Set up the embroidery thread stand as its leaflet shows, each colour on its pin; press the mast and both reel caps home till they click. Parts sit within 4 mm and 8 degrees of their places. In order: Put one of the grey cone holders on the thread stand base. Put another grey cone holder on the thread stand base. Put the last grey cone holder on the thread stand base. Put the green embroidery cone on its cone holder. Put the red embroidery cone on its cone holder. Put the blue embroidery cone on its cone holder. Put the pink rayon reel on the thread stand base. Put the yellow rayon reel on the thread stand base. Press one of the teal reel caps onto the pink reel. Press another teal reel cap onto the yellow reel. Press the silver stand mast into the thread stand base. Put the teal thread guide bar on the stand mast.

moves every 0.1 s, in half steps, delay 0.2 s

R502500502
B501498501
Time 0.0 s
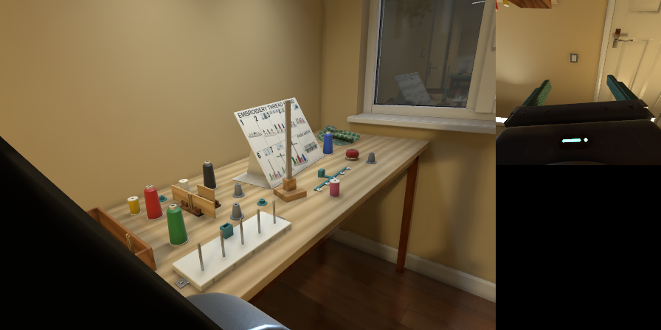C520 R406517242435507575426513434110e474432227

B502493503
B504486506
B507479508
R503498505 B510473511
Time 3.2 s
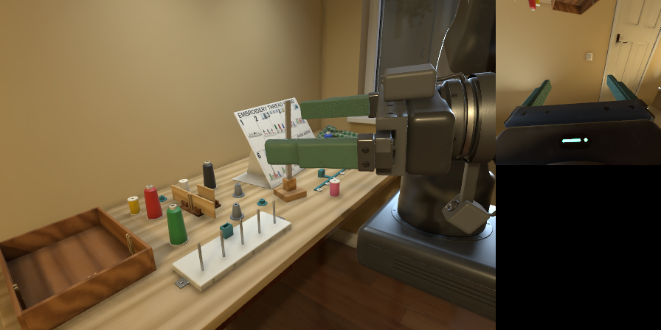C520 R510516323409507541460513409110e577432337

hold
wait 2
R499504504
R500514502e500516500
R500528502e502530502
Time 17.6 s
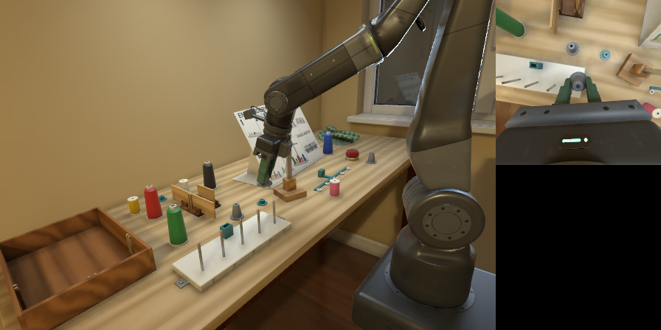C520 R507573424473595515548500588027e589464375

R507520485500496500500
R501516496
R500508500
R500504500
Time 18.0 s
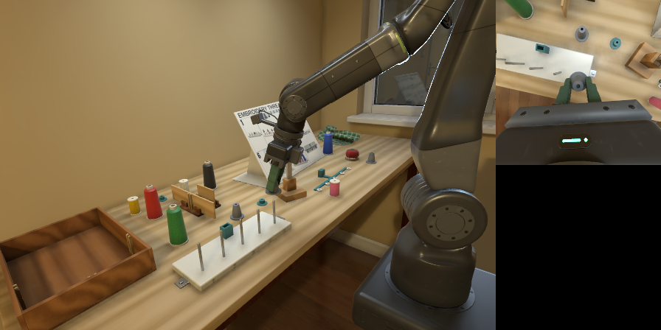C520 R511576418473595513544500590027e591464375

hold
hold
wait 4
R498500502
hold
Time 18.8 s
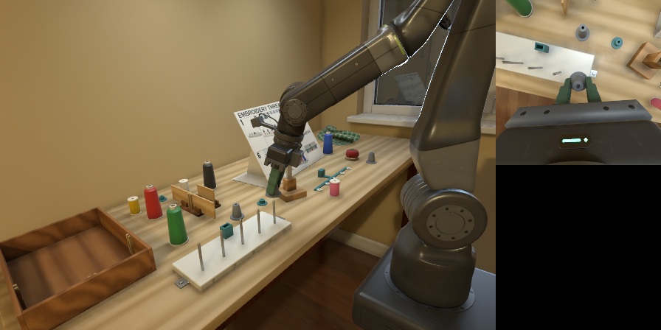C520 R510577418473595513544500590027e590464375

hold
hold
R502510500
R502518500498500498500
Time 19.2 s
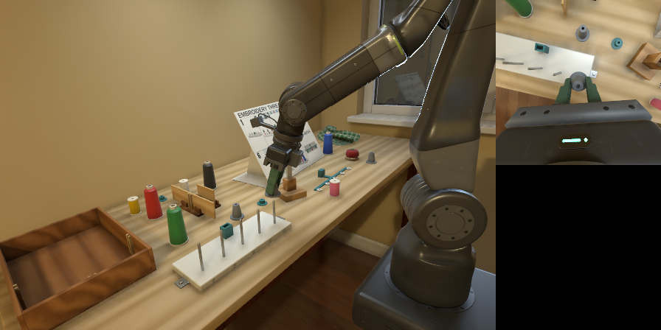C520 R510577418473595513544500590027e590464375

R500516500
R498512502
R500510500
R502512500
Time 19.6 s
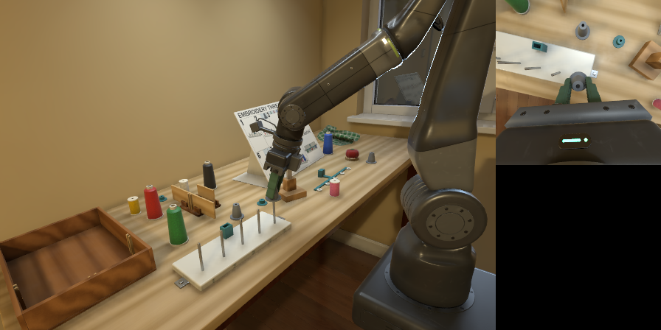C520 R510580418474596513544500590027e587464376

R502520500
R500532500
R500540500
R500542500
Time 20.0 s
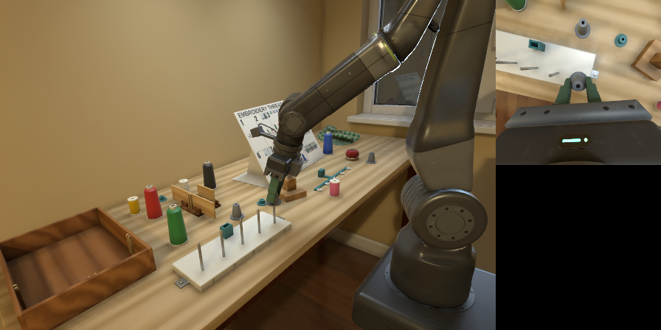C520 R510585418474596513544500590027e583465377

R500542500
R500542500
R500536500
R500526500
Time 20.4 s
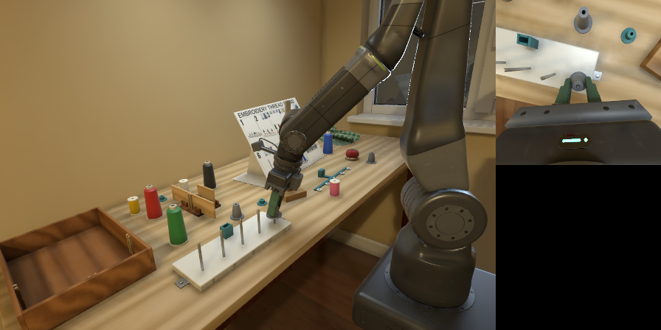C520 R510595418474596513544500590027e573466380

R500514500
hold
hold
R500500500
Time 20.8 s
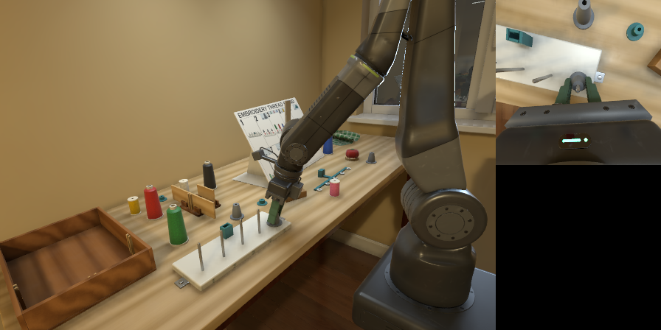C520 R510598418474596513544500590027e569466381

hold
hold
hold
R500500500500500500510
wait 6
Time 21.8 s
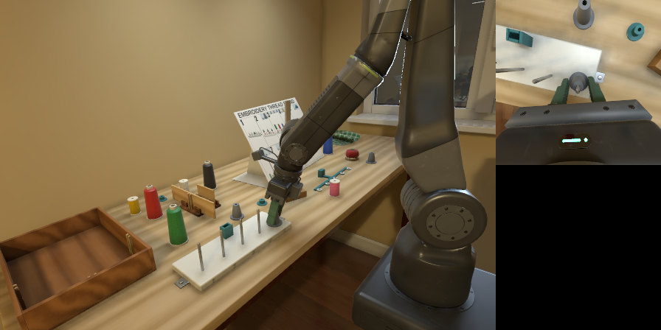C520 R510598418474596513544500590037e569466381

hold
R502486500
R502468500
R502444500
R502426502
R507426507500502500500
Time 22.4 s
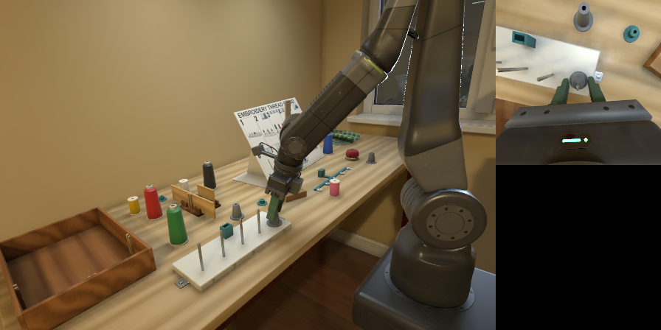C520 R510591418474596513544500590037e577465379

R516440515500506500500
R529458531500508500500
R545474548500508500514
R550484555500510500500
